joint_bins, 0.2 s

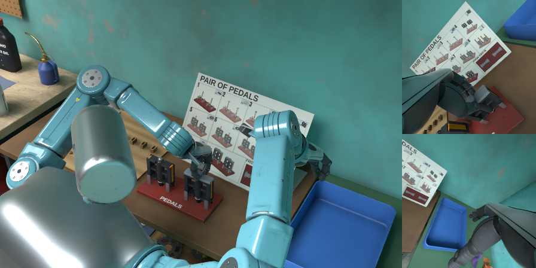R joints 26 134 26 106 120 -80 44, 422 -340 361, 0 0 -100, 97 -26 0, 96, tips 15 -12 123, 21 106 124, 4 106 125. L joints 133 12 -102 110 79 -87 105, 498 10 129, 0 3 -100, -99 -15 -1, 17, tips 17 -29 124, 24 -62 125, 5 -61 125. Torso joints 188. Base. Camera -293 -671 1067, 61 52 -60, 66 -75 1

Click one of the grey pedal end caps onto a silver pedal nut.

128 128 128 128 128 128 128 255 128 128 128 128 128 128 128 128 128 128 128 128 128 128 128 128 44 127 145 133 130 119 130 128 120 131 128 128 128 128
